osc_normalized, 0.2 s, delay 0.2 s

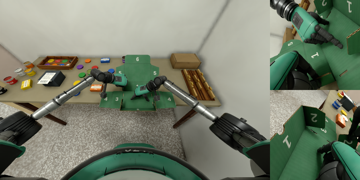R 438 -35 791, 0 0 -100, 11 99 0, 75, tips 15 -15 121, 15 108 123, 6 44 74, -10 40 66, -21 40 60. L 515 87 852, 43 4 -90, -9 100 1, 0, tips 15 -39 124, 17 -50 125, 6 -44 69, -10 -40 61, -21 -40 55. Base. Head 0 49. Camera 105 0 1345, 60 0 -80, 0 -100 0

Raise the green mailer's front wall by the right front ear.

[0.000, 0.000, 0.000, 0.000, 0.000, 0.000, -0.55, 0.000, 0.000, 0.000, 0.000, 0.000, 0.000, 0.000, 0.000, 0.000, 0.000, 0.000, 0.000, 0.000, 0.000, 0.000, -0.020, -0.001, -0.005, 0.010, -0.088, -0.001, 0.99, 0.000, 0.000, 0.000, 0.000, 0.000, 0.000, 0.000, 0.000, -0.011, 0.000, -0.006, -0.011, 0.000, 0.000, 0.000, 0.000, 0.000, 0.000, 0.000, 0.000]
